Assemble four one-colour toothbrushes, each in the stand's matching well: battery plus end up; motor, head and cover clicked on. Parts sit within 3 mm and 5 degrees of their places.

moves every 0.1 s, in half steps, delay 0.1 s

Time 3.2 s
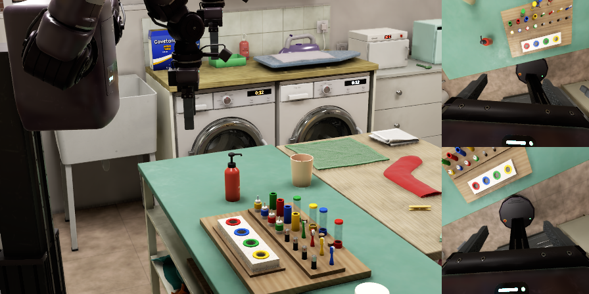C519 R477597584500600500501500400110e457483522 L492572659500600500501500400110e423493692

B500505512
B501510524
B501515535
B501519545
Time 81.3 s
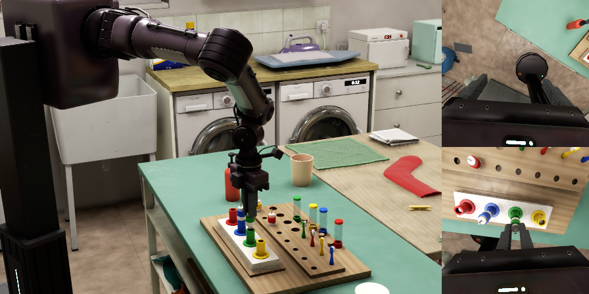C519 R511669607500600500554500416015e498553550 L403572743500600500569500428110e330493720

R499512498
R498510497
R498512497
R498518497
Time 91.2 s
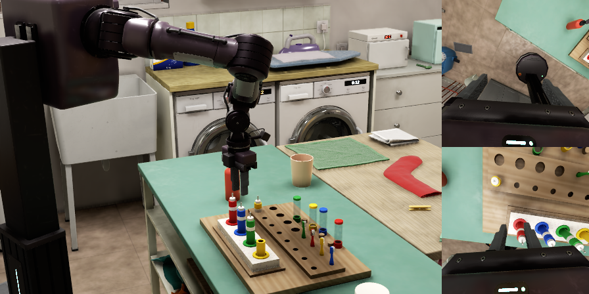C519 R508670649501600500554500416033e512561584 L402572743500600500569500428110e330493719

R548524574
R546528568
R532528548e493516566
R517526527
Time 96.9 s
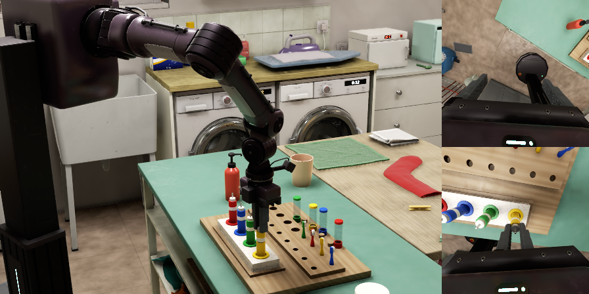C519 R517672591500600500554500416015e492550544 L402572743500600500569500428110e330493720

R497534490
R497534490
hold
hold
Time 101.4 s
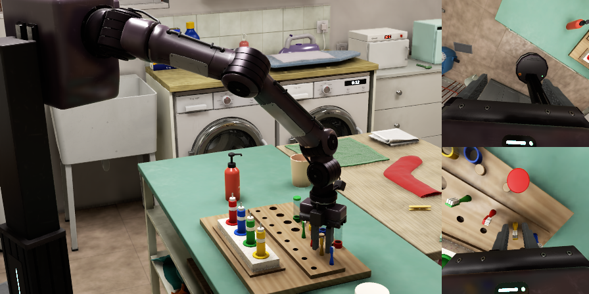C519 R558691597500600500583500444023e509567576 L403572743500600500569500428110e330493720

hold
hold
hold
R497484500
R497462500
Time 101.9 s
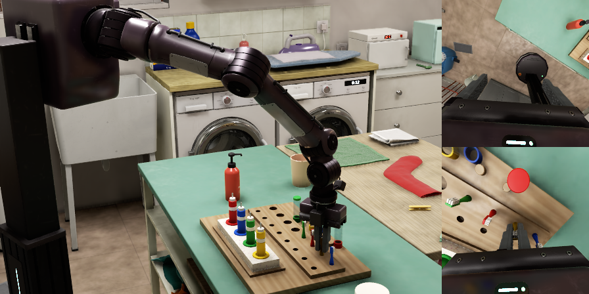C519 R558691597500600500583500444008e509567576 L403572743500600500569500428110e330493720

R489436498e497454465
R469416495e488442442
R447412491e474448425
R426422489
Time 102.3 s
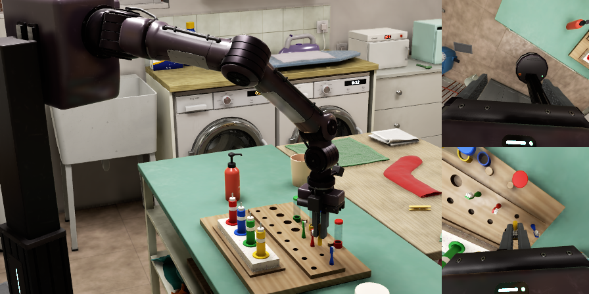C519 R555678597500600500583500444008e507558567 L403572743500600500569500428110e330493719

R415434487
R406442486
R402450487
R399460486
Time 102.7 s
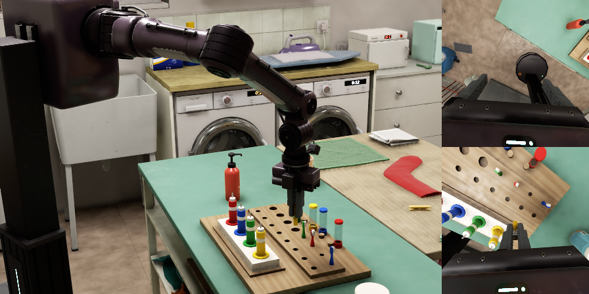C519 R537663594500600500583500444008e497550548 L403572743500600500569500428110e330493720

R413474488
R437492491
R464502494
R486502498
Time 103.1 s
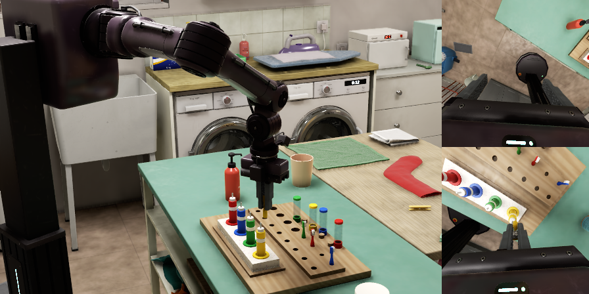C519 R519657591500600500583500444008e486547538 L402572743500600500569500428110e330493720

R497500500
hold
hold
R497504500
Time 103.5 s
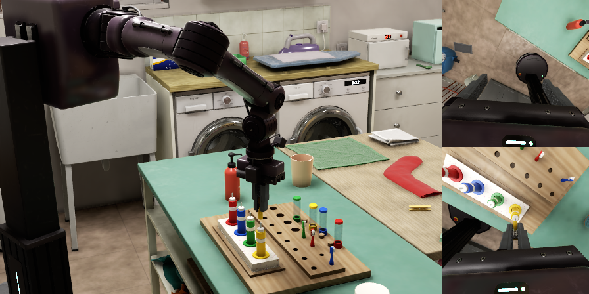C519 R518658591500600500583500444008e486547538 L403572743500600500569500428110e330493720

R497512500502502499500
R497516500
R497514500
R497508500
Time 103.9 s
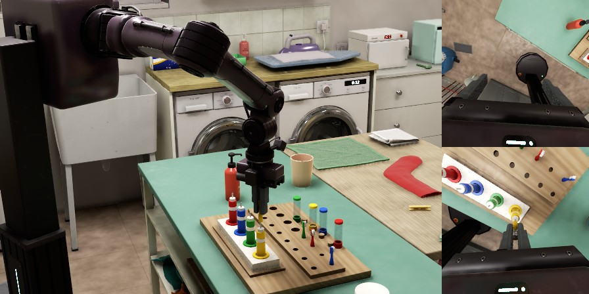C519 R518660591500600501582500443008e486547538 L403572743500600500569500428110e330493720

hold
hold
R497506500
R497514500
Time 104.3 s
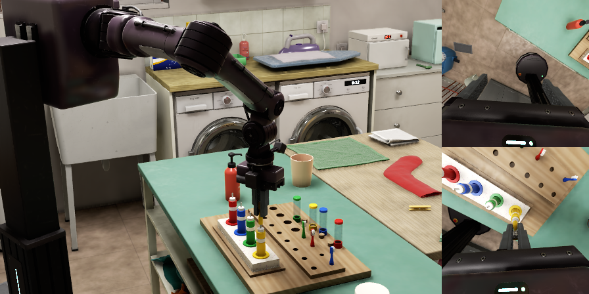C519 R518661591500600501582500443008e487548539 L403572743500600500569500428110e330493720

R498518497
R499520496
R497520495
R497516495
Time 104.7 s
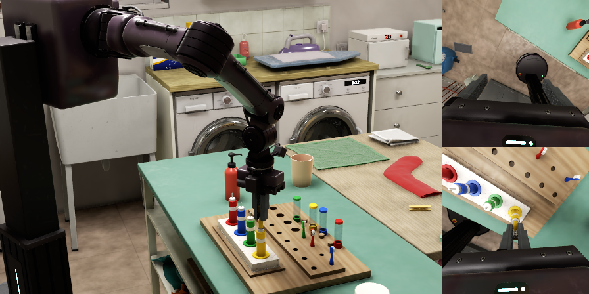C519 R518664591500600501582500443008e488548540 L402572743500600500569500428110e330493720

hold
R498518494
hold
hold
R498508494
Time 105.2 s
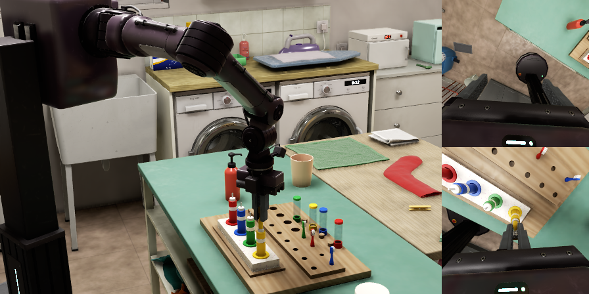C519 R518664591500600501582500443008e489548540 L402572743500600500569500428110e331493720

R498500494500500500516
hold
R497500495
hold
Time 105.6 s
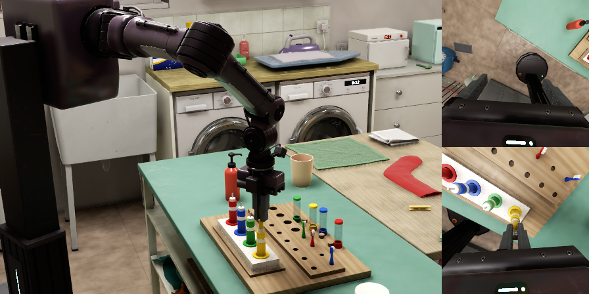C519 R518664590500600501582500443008e488548540 L403572743500600500569500428110e330493720

R496500498
hold
R497494500
R497474500e487502492
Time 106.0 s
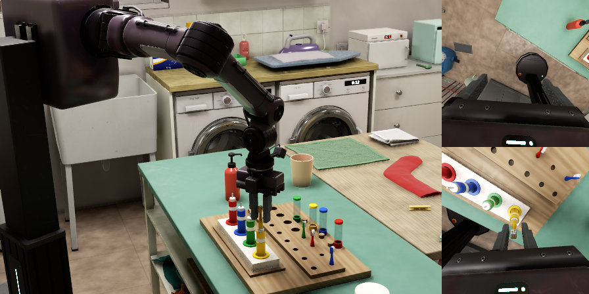C519 R518664590500600501582500443024e488548539 L403572743500600500569500428110e330493720

R498450501500502500500e476500483
R502422499500506500500e468498479
R509406499500508500500e472500481
R529420496500510500500
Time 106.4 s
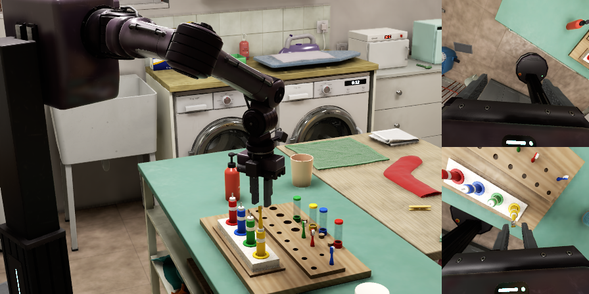C519 R518651590500600501581500441024e483548535 L403572743500600500569500428110e330493719

R551448493498510501500
R575492491498510501500
R586532490500512500500
R585558488500512500500
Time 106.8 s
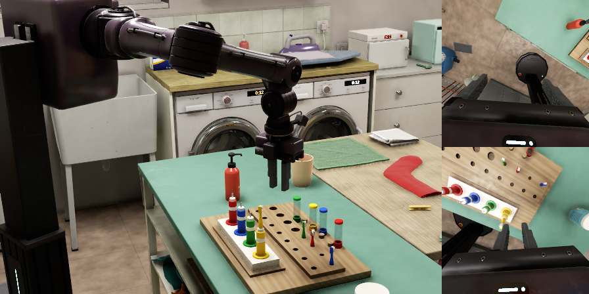C519 R529643589500600500576500435024e484548537 L402572743500600500569500428110e330493720

R578568489500510500500
R571574489499510498500
R565578491500510497500
R561580493500510497500
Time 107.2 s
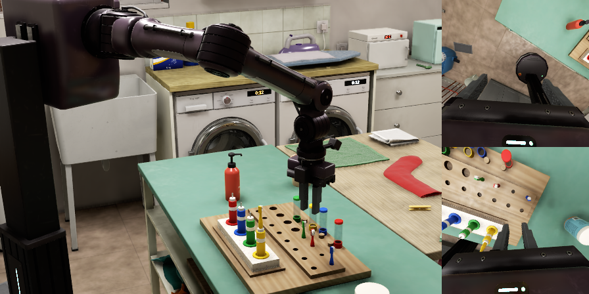C519 R548658586499600500570501429024e497550548 L403572743500600500569500428110e330493720

R559580493499510498500
R543568494499510498500
R524552495500508497500e519528548
R508526497
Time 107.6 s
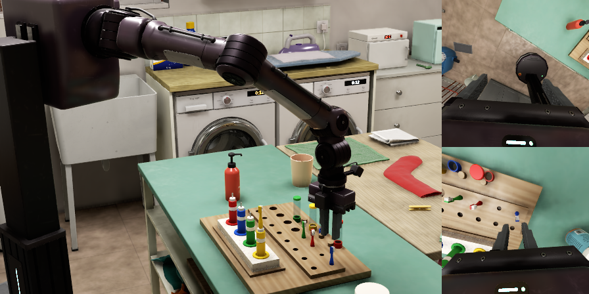C519 R560675585499600500565500424024e506558564 L403572743500600500569500428110e330493720

hold
hold
R497498500
hold
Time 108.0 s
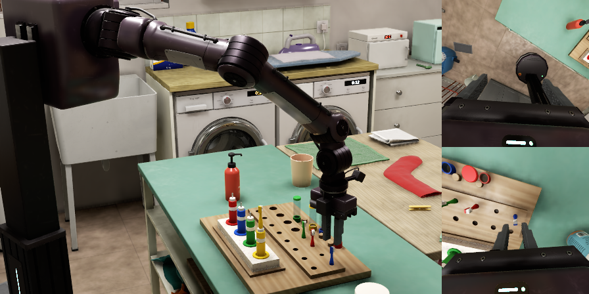C519 R562678585501600500563500423024e507559566 L403572743500600500569500428110e330493720

R498502501
R497512500
R497524500
R497542500
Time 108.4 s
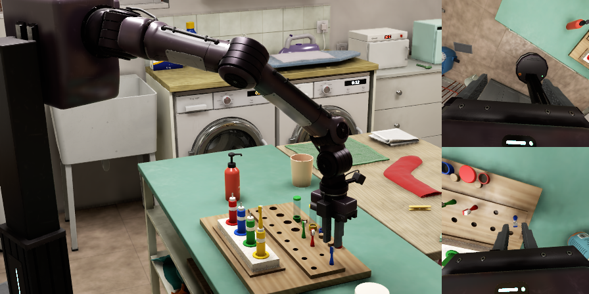C519 R562681585500600500563500423024e507560567 L403572743500600500569500428110e330493720

R497554500500500500500
R496542501
R498520501
R497506500
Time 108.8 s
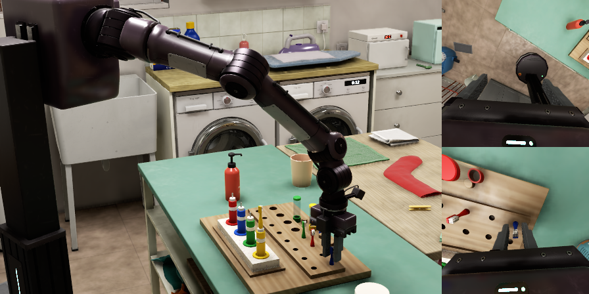C519 R562691585500600500563500423024e508567573 L403572743500600500569500428110e330493720

hold
R497496500
R498496501500500500476
hold
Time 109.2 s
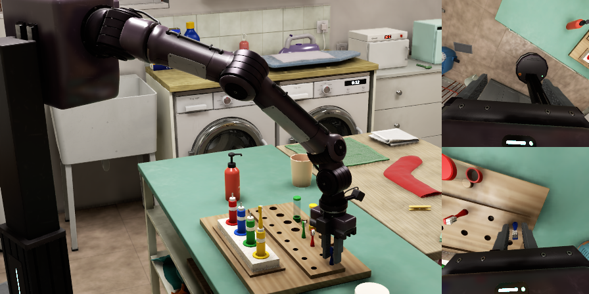C519 R562691585500600500563500423024e508568574 L403572743500600500569500428110e330493720

hold
hold
hold
hold
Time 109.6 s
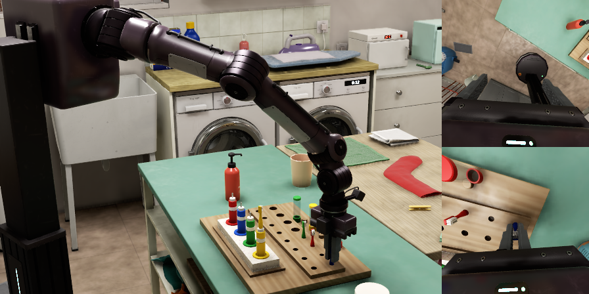C519 R562691585500600500563500423008e508568574 L403572743500600500569500428110e330493720

R497492500
R497472500
R496450501
R483436510
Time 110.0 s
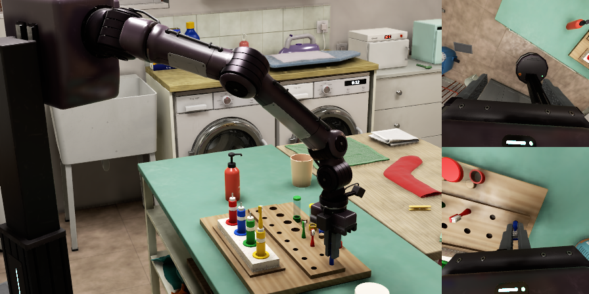C519 R562689585500600500563500423008e508567573 L403572743500600500569500428110e330493720

R465434520
R442440536
R424450552
R414456559
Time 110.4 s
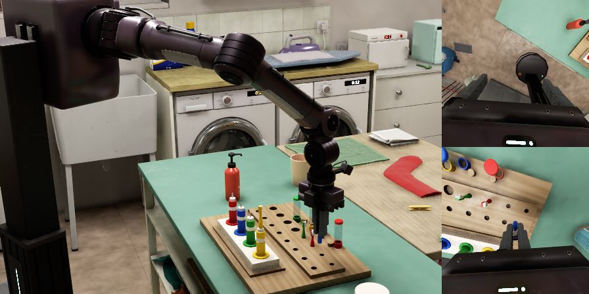C519 R553674591500600500563500423008e505557561 L403572743500600500569500428110e330493720

R414460562
R414462562
R413464560
R411466561
